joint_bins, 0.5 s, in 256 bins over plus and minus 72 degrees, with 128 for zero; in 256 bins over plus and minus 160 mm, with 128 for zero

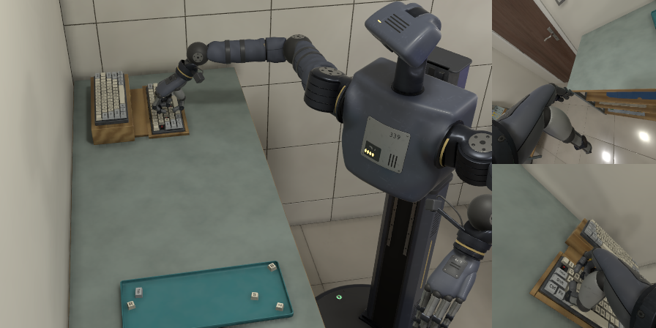R joints 104 132 -102 87 90 -52 -15, 171 -757 56, -1 0 -100, 84 -54 0, 8, tips 18 30 106, 18 64 107, 6 43 74, -10 40 65, -22 39 59. L joints 77 83 -56 125 76 -80 41, 460 351 223, 0 0 -100, -100 0 0, 96, tips 15 12 123, 21 -106 124, 4 -106 125, -13 -107 122, -28 -104 102. Torso joints 680. Base. Camera 1397 694 1284, -59 -54 -61, -68 74 1

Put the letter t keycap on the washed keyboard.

125 131 124 166 112 130 153 23 128 128 128 128 128 128 128 128 128 128 128 128 128 128 128 128 128 128 128 128 128 128 255 128 128 128 128 128 128 128 128 128 128 128 128 128 128 128 129 128 128 128
